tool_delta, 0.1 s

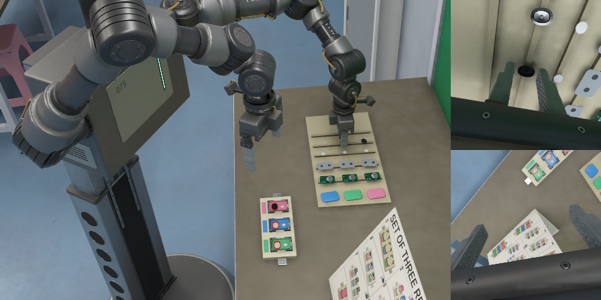R -15 928 995, 0 100 0, 52 0 85, 110. L 232 1317 1424, 0 100 0, 1 0 -100, 30. Camera 1349, -7 68 73, 99 11 0

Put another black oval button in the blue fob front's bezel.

R500500500500500500500 L500501502500500500500
